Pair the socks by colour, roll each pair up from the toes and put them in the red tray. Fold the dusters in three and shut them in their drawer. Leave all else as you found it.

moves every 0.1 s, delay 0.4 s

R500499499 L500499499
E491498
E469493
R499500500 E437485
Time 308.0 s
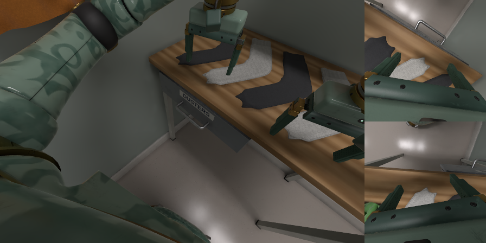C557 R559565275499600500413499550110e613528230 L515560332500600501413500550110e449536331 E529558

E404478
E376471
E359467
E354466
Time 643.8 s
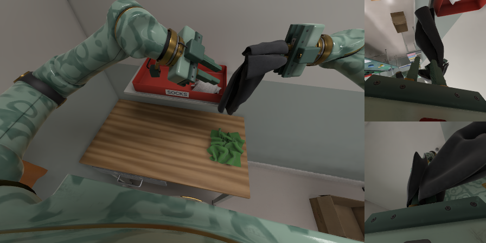C554 R541542329400500496502596473005e616551263 L521556325586550511517451586026e409562312 E511554

L502498497501501485500
L502498497500500486500e498519486
L502498497500500487500
L501498497501500489500
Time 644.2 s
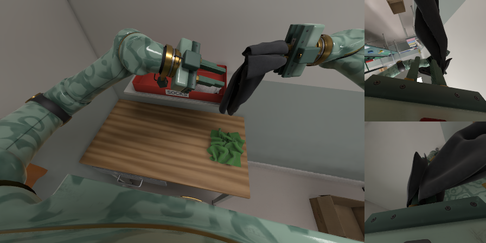C554 R541542329400500496502596473005e616551263 L524556324595530506511449585026e408574305 E511554

L501498498501500491500
L500498498500500493500
L500498499500500494500
L500498499500500496500
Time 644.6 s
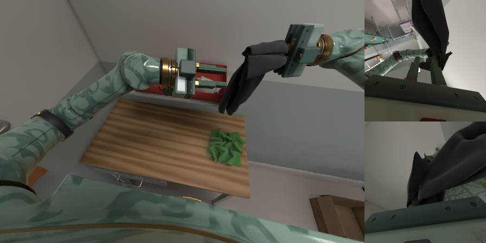C554 R541542329400500496501596473005e616551263 L524555322599510505501447585026e407581300 E511554

L500499499
hold
hold
hold
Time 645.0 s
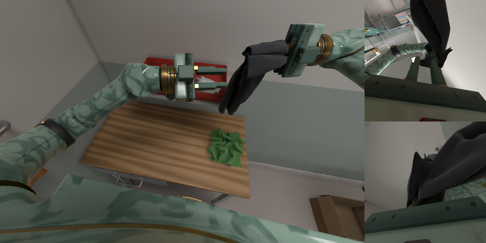C554 R541542329400500496502596473005e616551263 L524555322600501505496447585026e408584297 E511554

R500500500509500501500
R500500500518500502500
R500499499526500502500
R500499499531500502500
R500499499536499502500
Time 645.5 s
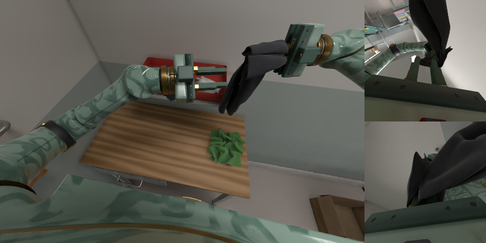C554 R541542329400500496501597474005e616552263 L524555322600500505496447585026e408585297 E511554

R499500500539499503510
R499499500538500503506
R500500500535500503500
R500499499531500502500
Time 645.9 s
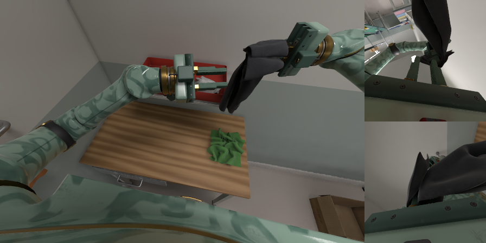C554 R541542329400500496500599514005e615555264 L524555322600500505496447585026e408585297 E511554

R500500499528500502500
R500499499525500502500
R500500500521499502500
R499499500520499501500
